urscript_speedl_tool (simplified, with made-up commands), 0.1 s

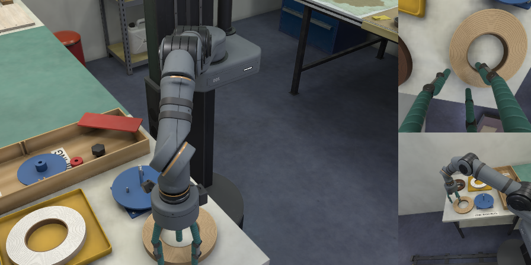R -49 796 578, 1 100 0, 1 0 100, 74. Base. Camera 833, 0 61 80, 100 0 0

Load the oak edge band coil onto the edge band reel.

speedl(in_tool([0.005, 0.003, 0.029, 0.00, 0.00, 0.00]), a=5)
rq_move(107)
set_base([0.000, 0.000, 0.00])
